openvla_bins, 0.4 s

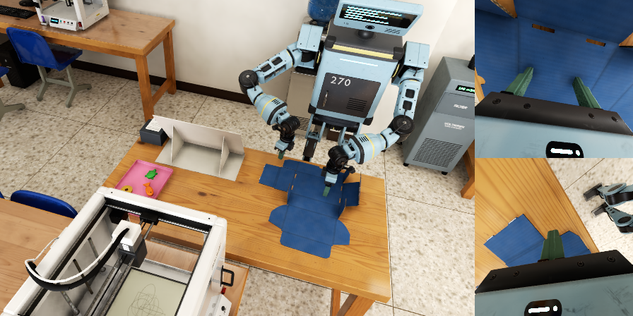R 222 -7 1729, -12 70 70, 62 -50 61, 0. L 429 141 1633, -7 72 69, -31 64 -70, 79. Base. Camera 1219, 6 -72 -69

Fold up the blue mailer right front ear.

127 131 131 128 128 128 0 128 128 128 128 128 128 185 128 128 128
